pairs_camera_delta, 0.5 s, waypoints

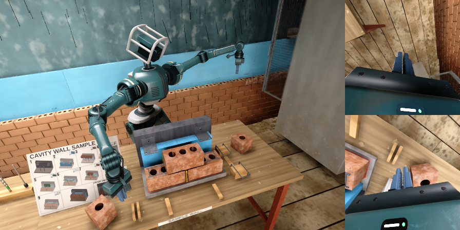R -213 354 792, 8 86 50, -53 46 -71, 6. L 538 -357 1536, 7 86 51, 30 -50 81, 5. Base. Camera 1555, -7 -86 -51

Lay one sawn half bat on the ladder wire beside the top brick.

R: position x=-1 y=+1 z=+0 rotation rx=+0.1 ry=+0.0 rz=-0.2 grip=+2 | L: position x=-2 y=-1 z=-1 rotation rx=+0.1 ry=+0.1 rz=-0.1 grip=+3 | base forward=-28 left=-45 turn_left=-5.0
